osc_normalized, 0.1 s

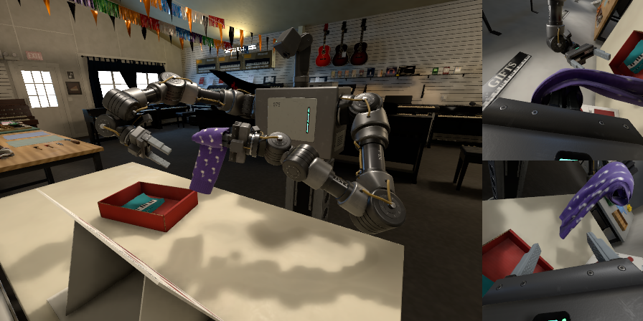R 576 -225 1039, -43 74 -52, 31 66 68, 90. L 525 -69 1118, 49 -86 15, 0 -18 -98, 4. Base. Camera 980 424 1254, -74 -60 -30, -62 78 -2

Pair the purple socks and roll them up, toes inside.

[-0.021, 0.041, -0.034, 0.037, 0.072, -0.024, -0.64, 0.000, 0.000, 0.000, 0.000, 0.000, 0.000, 1.00, 0.000, 0.000, 0.000]
